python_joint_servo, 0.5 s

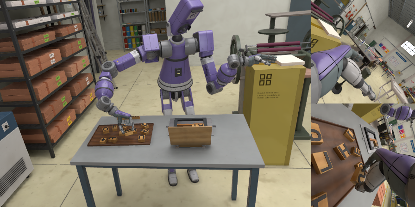R joints 65 73 -68 71 135 -64 -142, 443 -406 77, 44 13 -89, -28 96 0, 28, tips 15 16 124, 15 75 125, 6 44 67, -10 41 59. L joints 35 7 20 132 119 79 -68, 389 509 387, 71 69 -14, 69 -72 -6, 96, tips 15 12 123, 21 -106 124, 4 -106 125, -13 -107 122. Torso joints 465. Base. Camera 1723 -324 820, -91 7 -42, 12 99 -9
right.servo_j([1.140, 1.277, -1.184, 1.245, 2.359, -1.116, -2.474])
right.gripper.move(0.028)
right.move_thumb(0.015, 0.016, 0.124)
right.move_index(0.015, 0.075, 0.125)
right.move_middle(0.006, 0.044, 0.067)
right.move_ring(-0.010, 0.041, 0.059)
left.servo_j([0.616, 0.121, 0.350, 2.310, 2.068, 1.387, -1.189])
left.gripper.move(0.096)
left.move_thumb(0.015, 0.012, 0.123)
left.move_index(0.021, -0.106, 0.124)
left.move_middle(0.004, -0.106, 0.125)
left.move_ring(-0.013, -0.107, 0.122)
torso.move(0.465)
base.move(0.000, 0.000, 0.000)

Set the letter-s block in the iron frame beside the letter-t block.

right.servo_j([1.108, 1.430, -1.223, 1.706, 2.189, -0.553, -1.860])
right.gripper.move(0.013)
right.move_thumb(0.015, 0.030, 0.122)
right.move_index(0.017, 0.062, 0.123)
right.move_middle(0.006, 0.044, 0.063)
right.move_ring(-0.010, 0.042, 0.057)
left.servo_j([0.616, 0.121, 0.350, 2.310, 2.069, 1.388, -1.190])
